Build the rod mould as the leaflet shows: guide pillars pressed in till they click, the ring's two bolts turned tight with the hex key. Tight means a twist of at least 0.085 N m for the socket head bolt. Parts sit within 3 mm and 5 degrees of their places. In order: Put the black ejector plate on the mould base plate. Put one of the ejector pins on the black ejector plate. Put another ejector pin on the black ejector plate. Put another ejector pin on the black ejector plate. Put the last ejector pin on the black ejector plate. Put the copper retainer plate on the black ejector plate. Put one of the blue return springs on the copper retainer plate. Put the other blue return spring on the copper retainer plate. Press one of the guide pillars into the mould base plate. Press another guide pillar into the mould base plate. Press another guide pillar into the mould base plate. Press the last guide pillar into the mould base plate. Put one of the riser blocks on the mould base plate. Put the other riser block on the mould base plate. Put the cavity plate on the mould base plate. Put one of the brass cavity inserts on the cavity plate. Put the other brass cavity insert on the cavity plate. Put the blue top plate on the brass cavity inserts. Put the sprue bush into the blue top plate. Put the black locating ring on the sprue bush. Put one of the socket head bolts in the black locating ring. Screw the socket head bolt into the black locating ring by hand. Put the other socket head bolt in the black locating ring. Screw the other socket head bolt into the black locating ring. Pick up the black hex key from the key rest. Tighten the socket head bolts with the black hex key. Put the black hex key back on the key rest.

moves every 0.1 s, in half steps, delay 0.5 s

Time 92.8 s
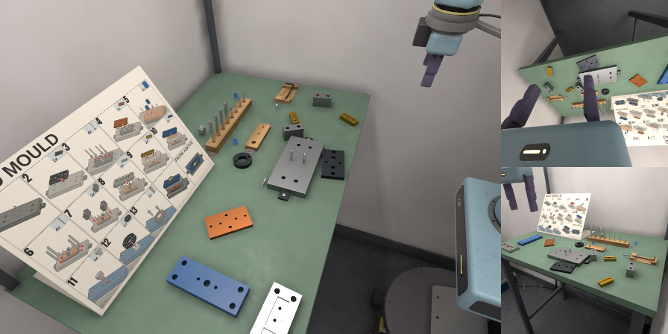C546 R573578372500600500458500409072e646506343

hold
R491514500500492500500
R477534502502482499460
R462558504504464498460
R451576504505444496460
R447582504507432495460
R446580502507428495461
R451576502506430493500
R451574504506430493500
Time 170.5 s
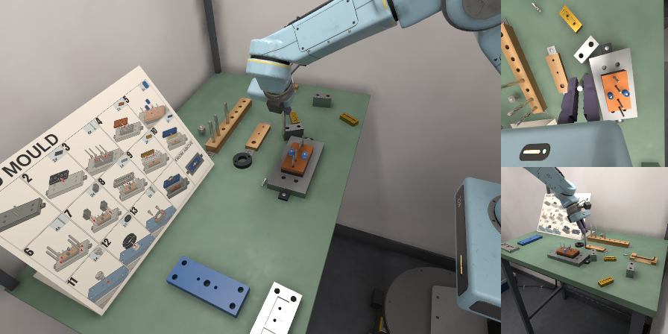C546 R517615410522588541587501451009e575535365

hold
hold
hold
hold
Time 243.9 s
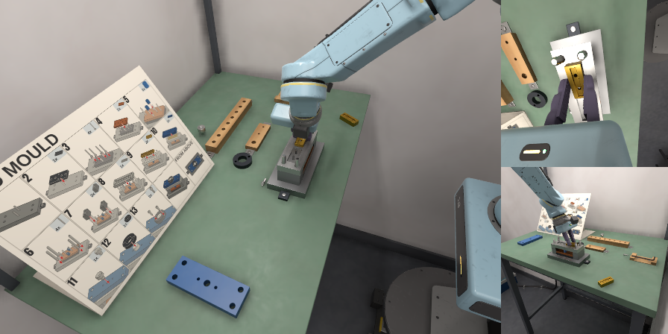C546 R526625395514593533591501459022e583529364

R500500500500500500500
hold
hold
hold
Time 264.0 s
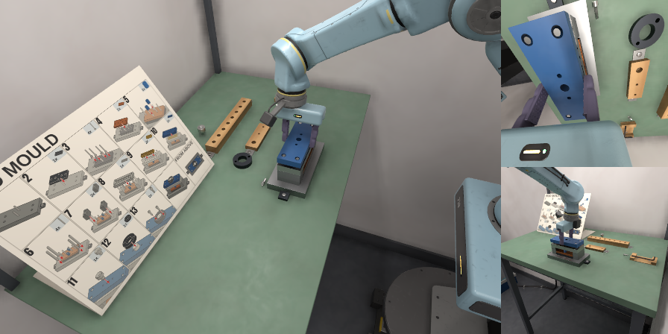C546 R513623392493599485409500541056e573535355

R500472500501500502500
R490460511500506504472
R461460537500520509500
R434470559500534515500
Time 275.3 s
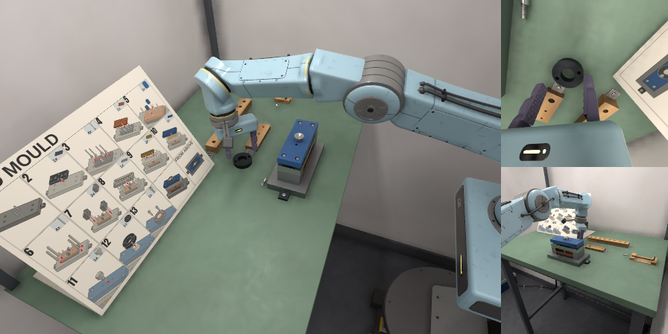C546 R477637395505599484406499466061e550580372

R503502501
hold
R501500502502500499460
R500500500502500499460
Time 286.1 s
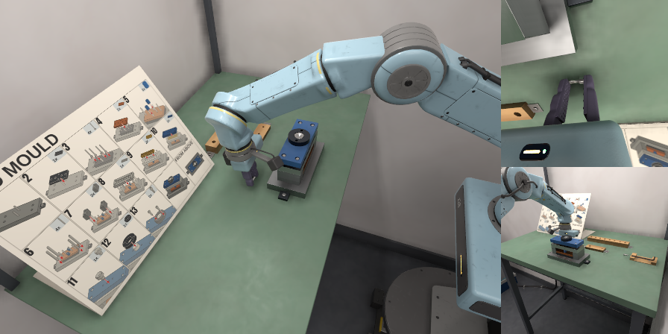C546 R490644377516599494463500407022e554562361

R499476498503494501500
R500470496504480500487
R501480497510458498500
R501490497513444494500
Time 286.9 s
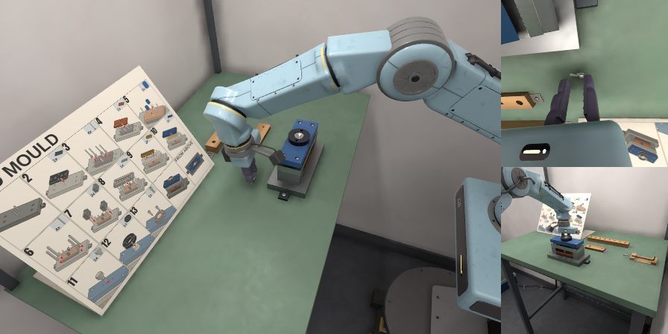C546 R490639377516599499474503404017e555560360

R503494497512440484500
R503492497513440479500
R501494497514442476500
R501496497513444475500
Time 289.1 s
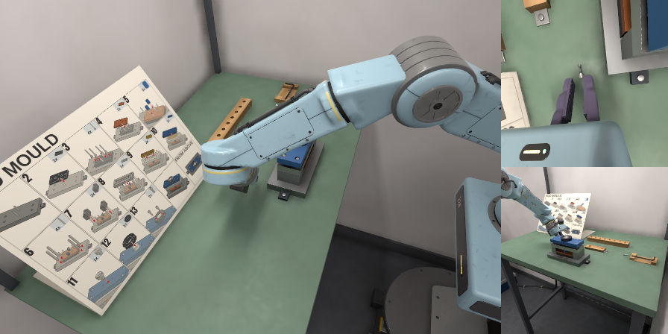C546 R491638376521582553593501462015e553560343

hold
R500500500500500500485
hold
hold
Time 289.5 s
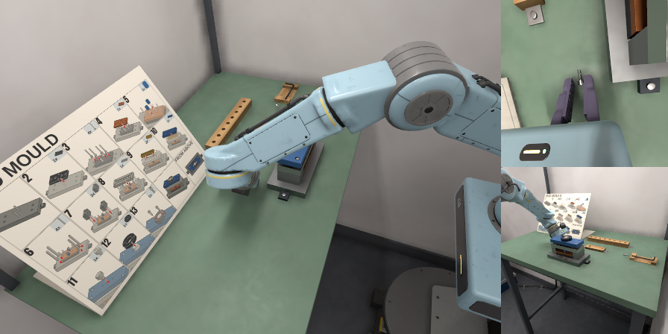C546 R492643378521582553593501462015e552562345

hold
hold
hold
hold
hold
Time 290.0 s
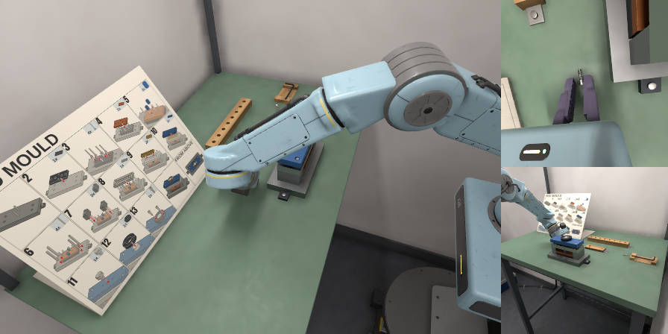C546 R492643378521582553593501462009e552562345

R500478500497500499500
R500454500490498498500
R503432497471490493500
R507424495452484490500
R509422496441482491500
R512426497440480492500
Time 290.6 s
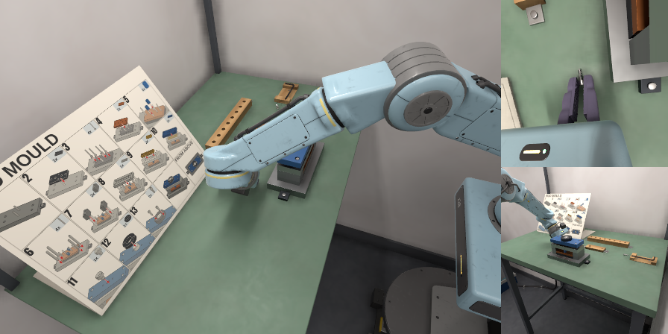C546 R492643378521582553593501462009e552562345

R515432500438480494500
R523436503437480497500
R532442508439478501500
R541450513438478503500
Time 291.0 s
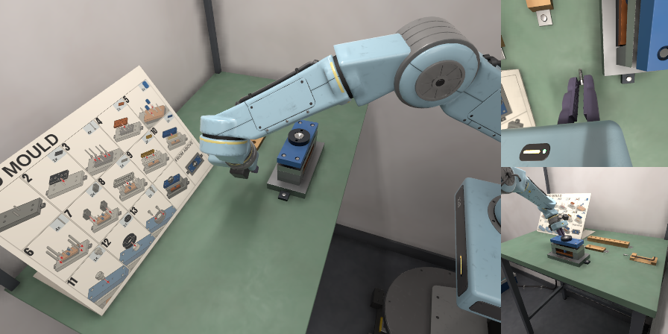C546 R492630377522590537595490470009e557555352

R552468519438480503500
R561484524439482505500
R567496527439482510500
R568504529442484512500
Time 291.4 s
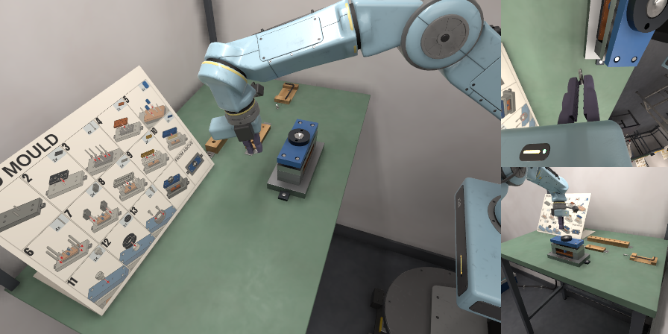C546 R496614377523597497597477493009e563550366

R554520522456490509500e541516574
R537530514470494507500e527524562
R518526507484496503500e516522541
R506514504e505516522
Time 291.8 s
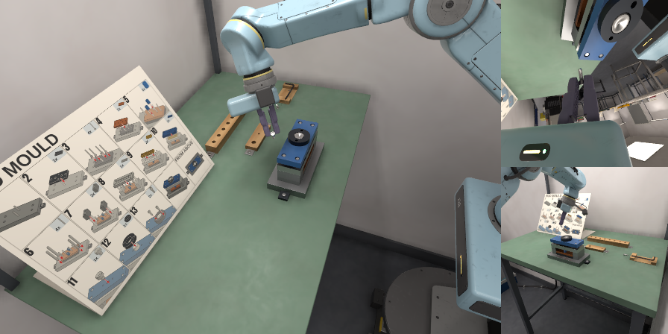C546 R507607380523588458597483518009e572547383

R500508500
hold
hold
hold
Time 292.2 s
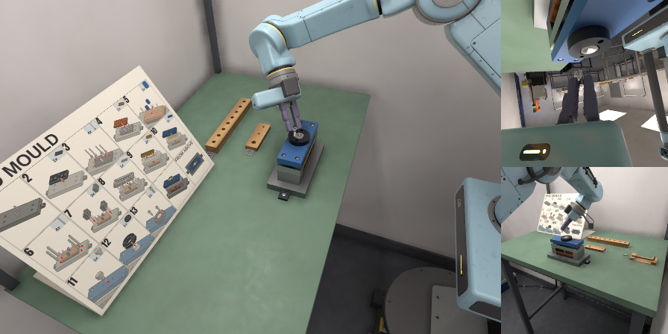C546 R518610385522571433595499530009e581549399

hold
hold
hold
hold
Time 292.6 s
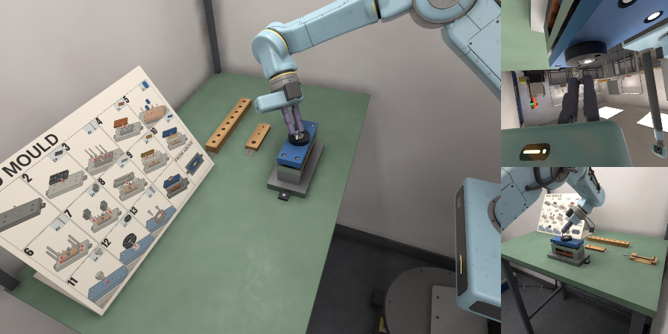C546 R519613386522570432595499531009e582551401

R500504500e501506508
R500508500e504510514
R501508502e503508512
R500508500e501508508
R500508500
R500508500
R500508500
hold
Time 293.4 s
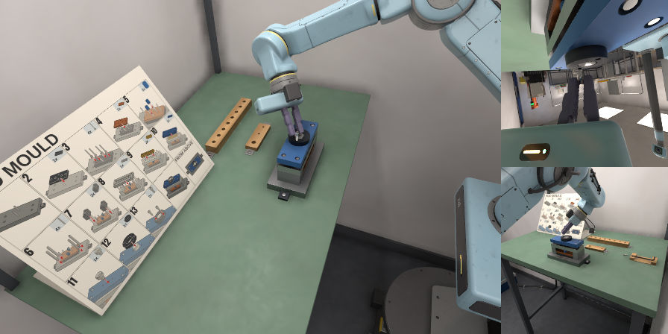C546 R519614386523570432595499531009e582552403

R500502500
hold
hold
R500500500500500500510
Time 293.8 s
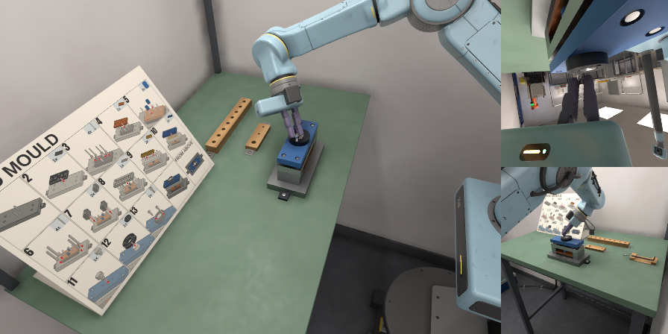C546 R519615386523570432595500531009e583554404

R500500500500500500506
hold
hold
R500500500503498501500
R502498499513488505500
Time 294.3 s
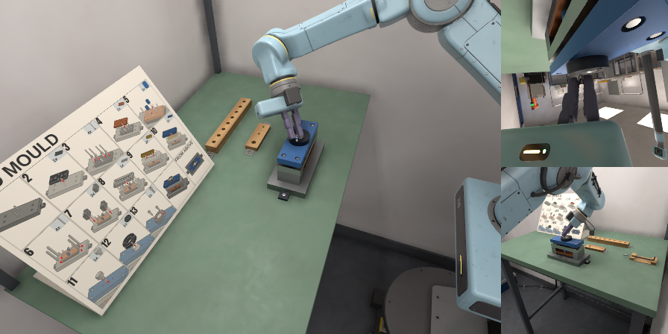C546 R519616386523570432595499531009e582554404

R502498499529476511500
R502500499545464522500
R501500502553454531500
R501500502554450538500
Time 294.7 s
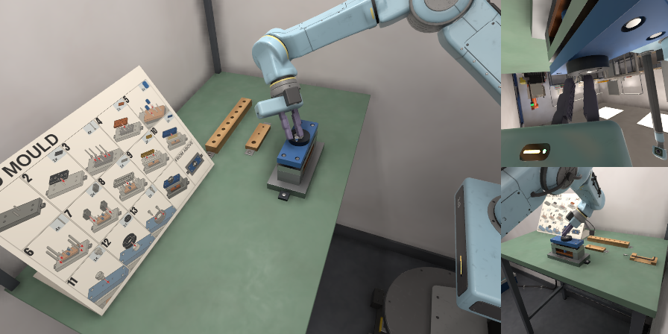C546 R519616386523570432595499531015e582554404

R499502503551452541500
R497502503540460537500
R498500501526470530500
R499500503515484520500
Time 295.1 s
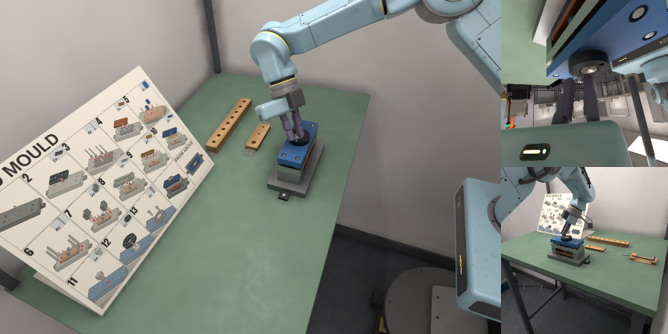C546 R519616386525587458586500551015e582548398

R501500502507492510500
hold
R498500501500500500500
hold
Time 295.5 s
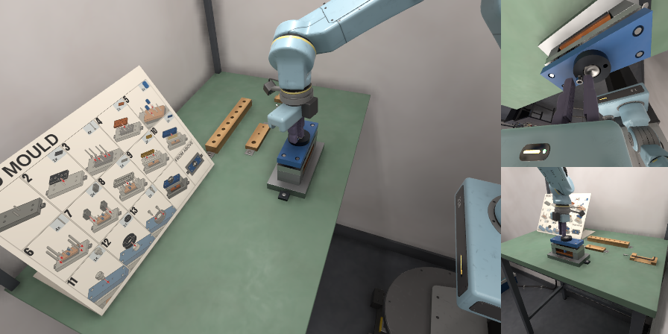C546 R519616386506600496565499576015e589534387

hold
hold
R499502498
R497504497500500500494
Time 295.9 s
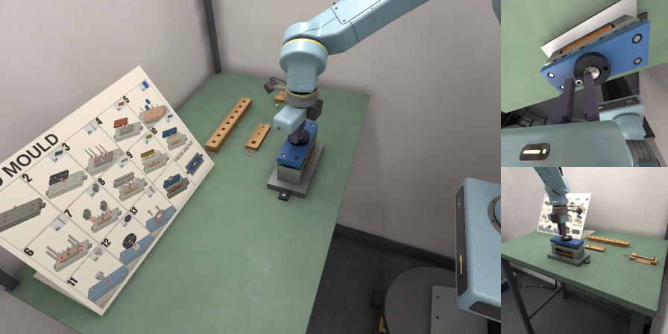C546 R519616387499600501560500580015e593531385

hold
hold
R500500500500500500497
hold
hold
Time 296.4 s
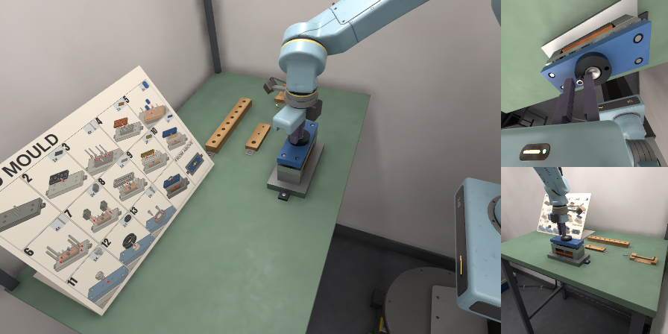C546 R519617386500600501560500580015e592531385

R500500500500508500500
R502500499500546500500
R503500497500584500500
R502500495500602500500
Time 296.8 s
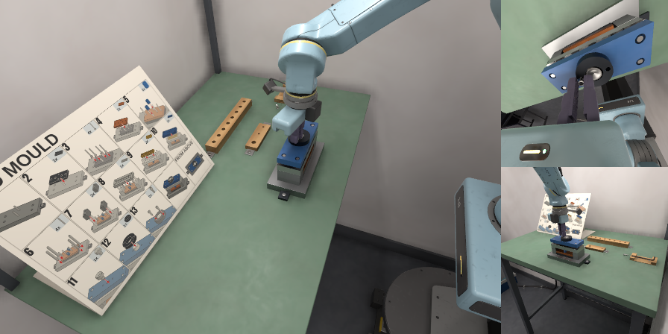C546 R519617386500600501560500580009e592531385

R500500496500606500500
R500500496500604500500
R500500496500604500500
R498500496500608500500
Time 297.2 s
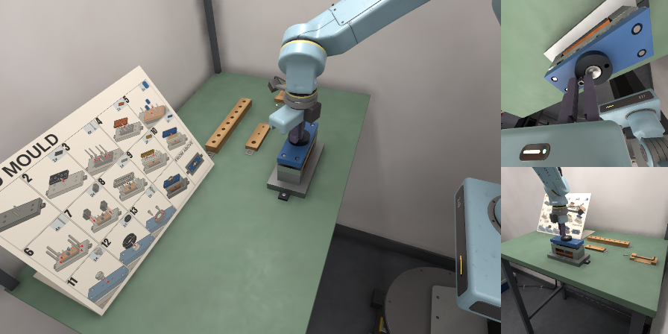C546 R519617386500600501577500563009e592530384

R498500496500608500500
R497500497500610500500
R497500497500610500500
R495500498500610500500
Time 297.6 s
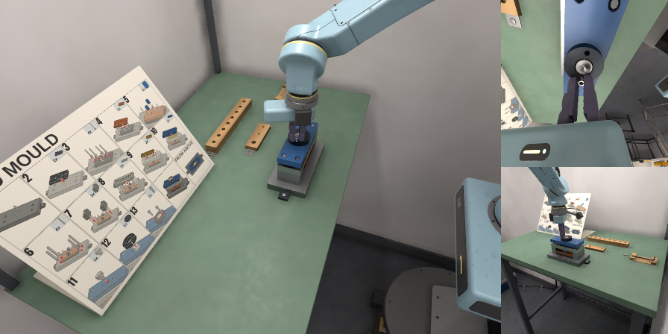C546 R519617385500600500599500488009e591528378

R495500498500610500500
R496500500500610500500
R496500500499610498500
R496500502499610498500
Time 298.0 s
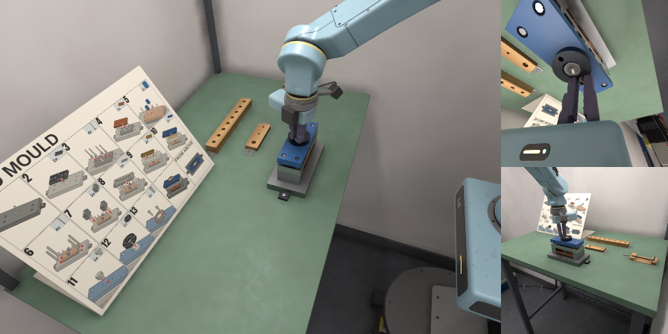C546 R519617384499600500558501418009e589527371

R496500502500610500500
R497500503500610500500
R497500503500612500500
R498500505500612500500
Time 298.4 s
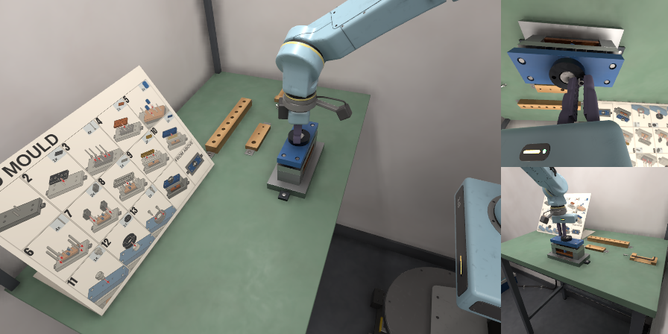C546 R518617384499600500476500403009e587526364

R500500504500614500500
R500500504500616500500
R502498504498616501500
R502498504498616501500
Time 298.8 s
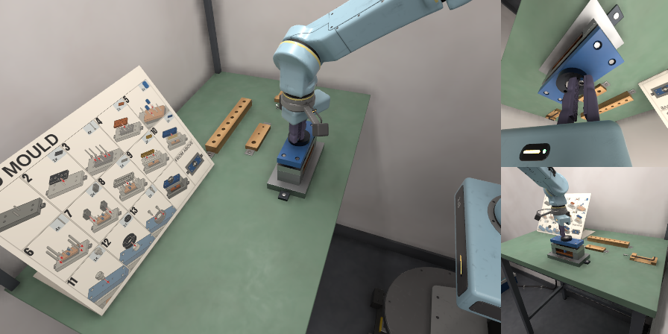C546 R517617385499600501411500454009e584527358

R502498504500614500500
R503498503500614500500
R503498501498616501500
R504498500498616501500e486510469
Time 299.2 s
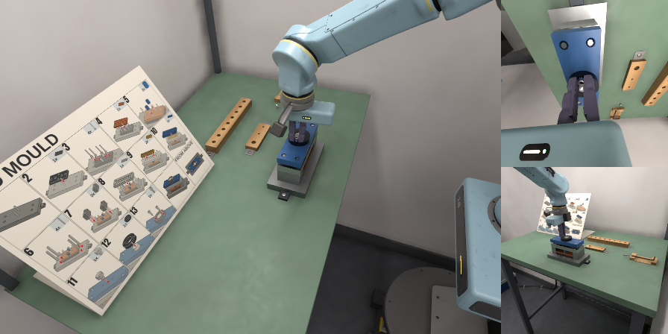C546 R517617386499600501408499540009e581528351

R504498500500618500500
R504498498500610500500
R502498499501580502500
R502498499501548502505
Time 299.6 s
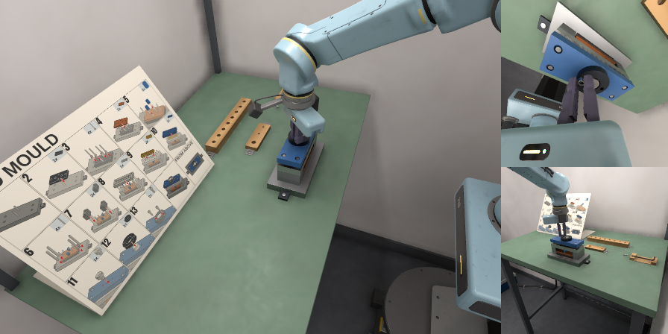C546 R518617386500600500473499596009e578530344

R500498500500520500500
hold
R499500498500500500500
hold
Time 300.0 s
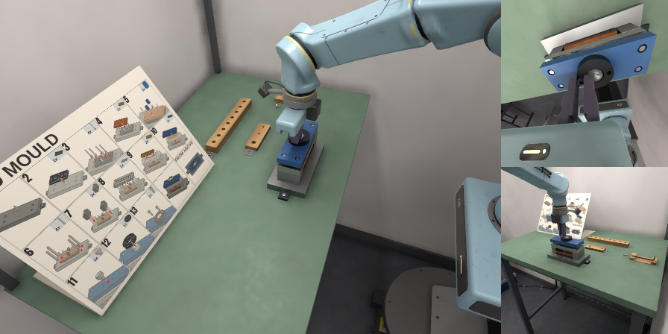C546 R518617386500600500554500584009e574533336

hold
R499502503500450500500
R498502505500400500500
R495500504500386500500
R494500501502384499500
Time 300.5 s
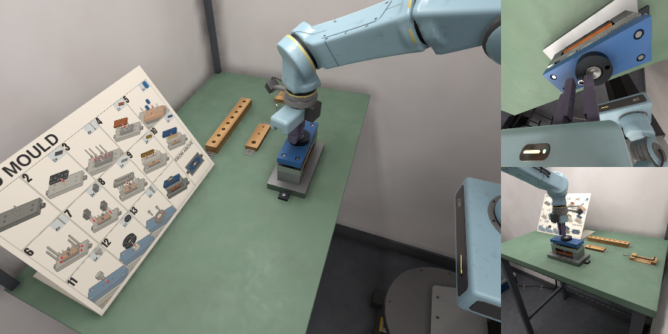C546 R519616386499600500566500575014e573534333

R493500499500382500500
R495500498500384500500
R495498498500384500500
R496500495500384500500
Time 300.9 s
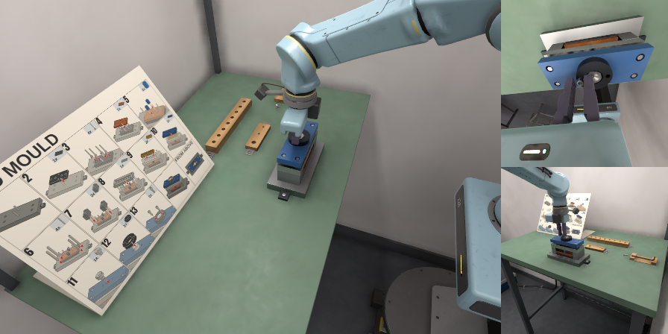C546 R518617387499600500524500597014e575533337

R498500495500384500500
R499500494502384499500
R499500494502384499500
R499500494499384498500
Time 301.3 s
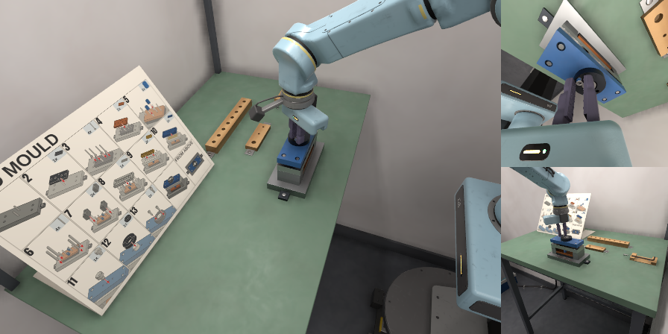C546 R517617386499600501439499579014e578529346

R502500495500388500500
R504500494500390500500
R505500496500390500500
R505500496500390500500
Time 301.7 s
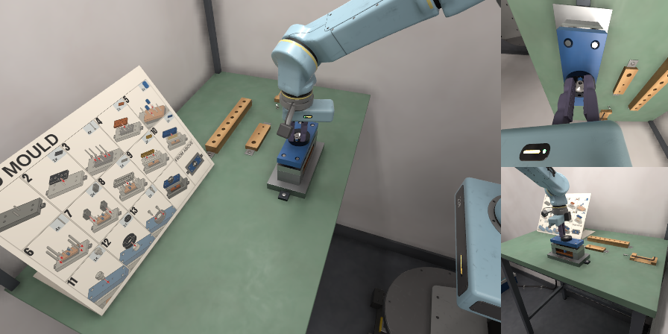C546 R516617385499600501400499502014e581528353

R505500498500390500500
R506500499502388499500
R507500501502390499500
R507500501500390500500
